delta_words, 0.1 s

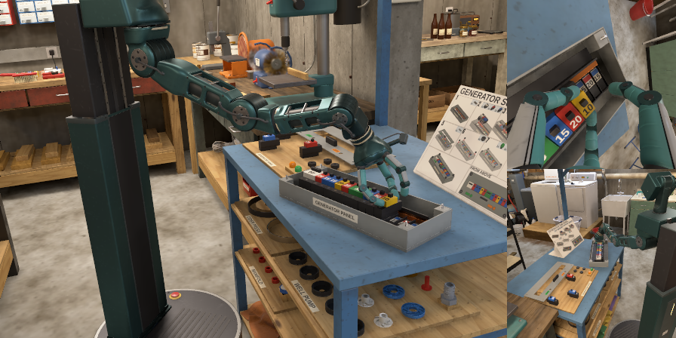R 311 494 1125, 34 80 -49, -47 -31 -83, 50, tips 0 -29 151, 34 20 153, -27 16 152. Base. Camera 576, -2 34 94, 100 6 0

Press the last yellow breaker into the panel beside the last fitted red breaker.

R left 1 down 17 tipaway 1 tipleft 1 close 15t500501503i500500500m505497499 B500500500
